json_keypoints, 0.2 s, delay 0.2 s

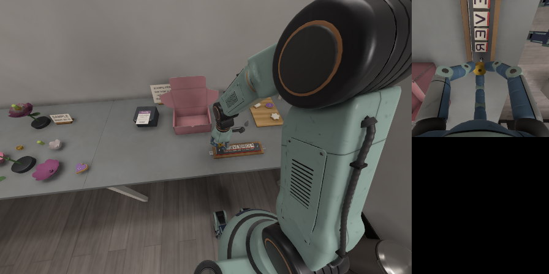R 378 97 86, -1 -1 -100, -87 49 0, 18, tips 0 -19 146, 15 8 146, -14 7 146. Base. Head -6 57. Camera 41 203 700, 54 -5 -84, -10 -100 0
{"arm": {"points": [378.9, 97.5, 205.8, 395.0, 87.2, 85.7, 361.5, 106.0, 85.8], "thumb": [0.0, -18.5, 146.4], "index": [15.2, 8.4, 146.1], "middle": [-14.0, 7.2, 146.2]}, "base": [0.0, 0.0, 0.000], "head": [-0.098, 1.002]}

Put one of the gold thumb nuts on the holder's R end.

{"arm": {"points": [377.7, 100.0, 189.3, 387.3, 93.3, 69.3, 366.8, 104.9, 69.3], "thumb": [0.0, -7.7, 141.5], "index": [2.4, 0.2, 139.3], "middle": [-2.5, -0.8, 139.3]}, "base": [0.1, -0.1, 0.000]}
